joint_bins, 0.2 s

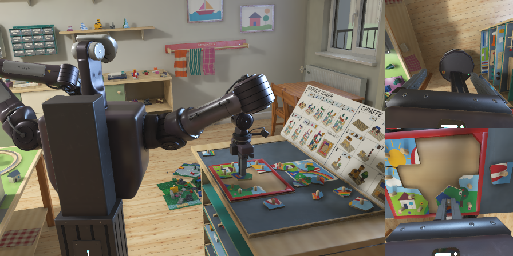R joints 42 128 -50 132 -70 18 1, 244 -464 75, 0 -1 -100, -96 -29 0, 11. L joints 162 43 -117 141 -65 51 -173, 283 138 205, 0 0 -100, 0 -100 0, 110. Torso joints 584. Base. Camera -983 -361 667, 95 6 -32, 5 -100 -4

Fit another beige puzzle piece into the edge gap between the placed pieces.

109 113 152 133 127 124 185 0 128 128 128 128 128 128 128 255 128 128 128 128
